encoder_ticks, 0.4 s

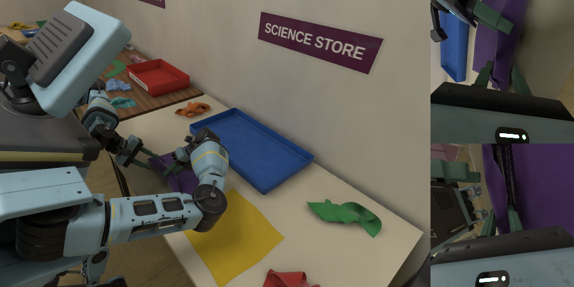R joints 97 19 -75 76 114 -98 -22, 438 -37 40, -66 31 -68, 71 -5 -70, 25. L joints 109 33 -105 142 21 -83 15, 408 48 66, 65 -32 -69, -71 6 -70, 42. Torso joints 361. Base. Camera 125 -643 714, 53 58 -62, 75 -66 2
3151,2268,1191,2917,3340,932,1801,25,3289,2423,858,3669,2289,1100,2223,42,361,0,0,2048

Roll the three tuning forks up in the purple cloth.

3151,2268,1191,2917,3341,932,1801,19,3289,2423,858,3669,2290,1100,2222,42,361,0,0,2048
